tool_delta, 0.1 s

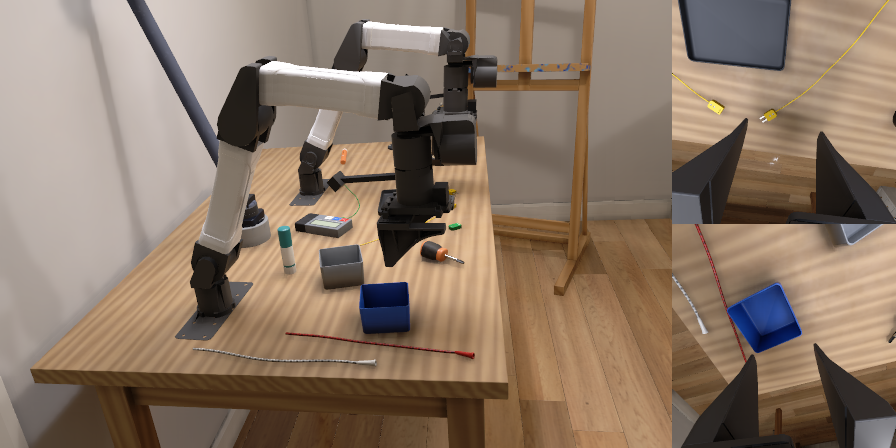R 44 430 889, 1 100 0, 31 -1 95, 62. L 199 434 1456, -6 100 -1, 24 3 97, 75. Camera 550, -4 39 92, 99 11 0

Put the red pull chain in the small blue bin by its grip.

R497499500500499500464
